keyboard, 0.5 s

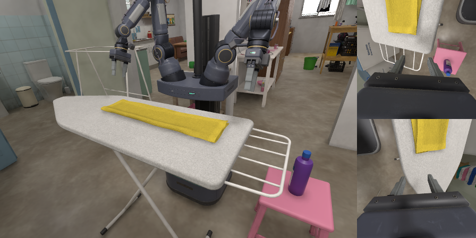R -343 219 1012, -20 93 -32, -50 -38 -78, 60. L 238 218 633, -20 93 -31, 50 37 78, 60. Camera 1228, -3 46 89, 100 7 0

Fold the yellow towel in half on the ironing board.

R> a1 r4 w2 i1 l1 L> d2 r3 s1 i1 l1
